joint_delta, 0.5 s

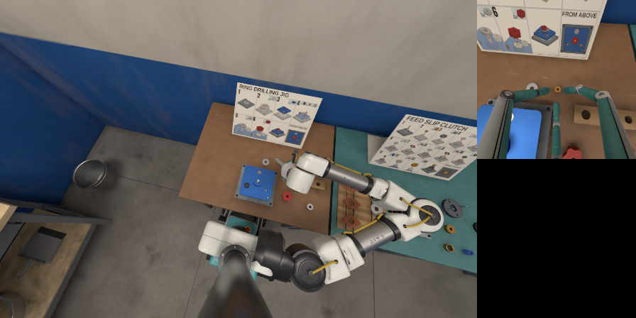R joints 100 55 -89 139 -112 83 17, 441 -118 99, 50 10 -86, -28 -92 -27, 32, tips 0 -22 199, 20 11 199, -19 11 199. Torso joints 313. Base. Camera 85 8 953, 34 11 -93, 30 -95 -1

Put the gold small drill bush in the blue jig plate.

R495498494471517493459501t500500500i500500500m500500500 B500500500
